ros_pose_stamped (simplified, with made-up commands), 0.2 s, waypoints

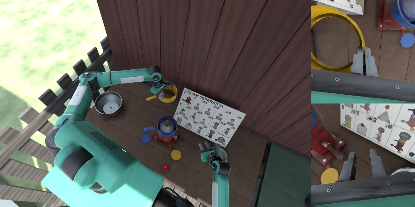R 511 -246 173, 59 56 -58, 68 -73 -1, 26. L 638 121 260, -3 -23 -97, -99 13 0, 2. Base. Camera 66 -189 1227, 45 28 -85, 51 -86 -2
right_pose: {position: {x: 0.5107, y: -0.2457, z: 0.1734}, orientation: {x: -0.826, y: -0.324, z: -0.427, w: 0.174}}
right_gripper: {position: 0.0262}
left_pose: {position: {x: 0.6384, y: 0.1205, z: 0.2601}, orientation: {x: 0.654, y: -0.747, z: 0.080, w: 0.089}}
left_gripper: {position: 0.0017}
base: {forward: 0.0000, left: 0.0000, turn_left: 0.000}

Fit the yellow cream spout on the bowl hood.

right_pose: {position: {x: 0.5023, y: -0.2841, z: 0.1345}, orientation: {x: -0.843, y: -0.277, z: -0.436, w: 0.149}}
right_gripper: {position: 0.0302}
left_pose: {position: {x: 0.6298, y: 0.1082, z: 0.2922}, orientation: {x: 0.711, y: -0.693, z: 0.086, w: 0.082}}
left_gripper: {position: 0.0000}
base: {forward: 0.0000, left: -0.0002, turn_left: 0.000}
